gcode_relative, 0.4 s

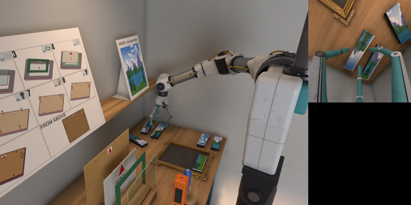R 647 -457 58, 7 2 -100, 97 22 7, 75, tips 0 -44 199, 38 22 200, -38 22 199. Base. Camera -25 639 775, 50 -77 -40, -83 -56 3

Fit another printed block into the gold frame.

G91 G1 X0.8 Y-0.9 Z0.3 A0.0 B0.0 C0.0 S74.7
